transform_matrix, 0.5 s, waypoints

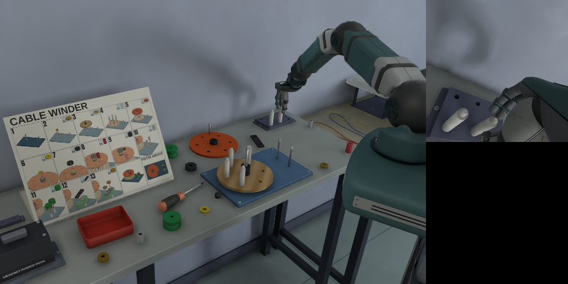R 553 -562 79, 0 0 -100, 64 -77 0, 30, tips 15 24 124, 24 69 125, 6 69 125. Base. Camera 41 937 787, 42 -76 -49, -86 -50 3
matrix: 0.766 0.643 0.002 0.553 0.643 -0.766 -0.001 -0.562 0.001 0.002 -1.000 0.079; gripper: 0.030; thumb: 0.015 0.024 0.124; index: 0.024 0.069 0.125; middle: 0.006 0.069 0.125
base: 0.000 0.000 0.000

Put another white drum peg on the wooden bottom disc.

matrix: 0.764 0.645 0.006 0.553 0.645 -0.764 -0.003 -0.562 0.002 0.006 -1.000 0.070; gripper: 0.028; thumb: 0.015 0.026 0.124; index: 0.024 0.067 0.125; middle: 0.006 0.067 0.125
